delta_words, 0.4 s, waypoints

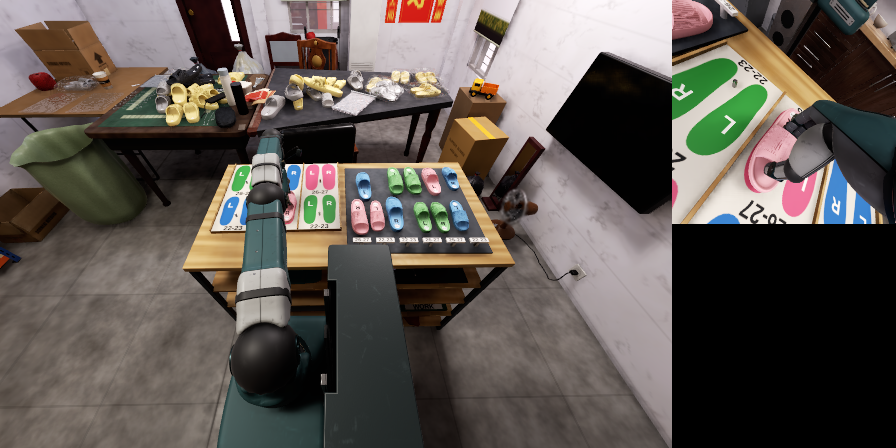R -196 690 717, 6 97 22, 2 22 -98, 36, tips 15 17 125, 20 69 125, 4 67 125. Base. Head -90 50. Camera 746, 0 77 64, 100 0 0

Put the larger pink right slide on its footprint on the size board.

R right 1 up 31 near 6 tipnear 1 open 41t500483500i500524500m500525500 B500500500
